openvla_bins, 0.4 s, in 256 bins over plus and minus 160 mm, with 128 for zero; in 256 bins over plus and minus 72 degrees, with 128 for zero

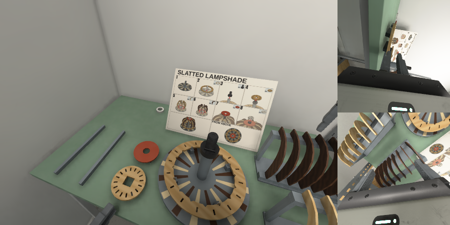R 412 61 299, 0 78 62, -66 -47 58, 110. L -169 281 395, 47 -51 73, -1 -82 -57, 16. Base. Head 2 38. Camera 505, 0 -78 -62

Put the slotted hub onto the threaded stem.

128 128 128 128 128 128 255 125 133 134 124 120 128 37 128 128 128 128 128
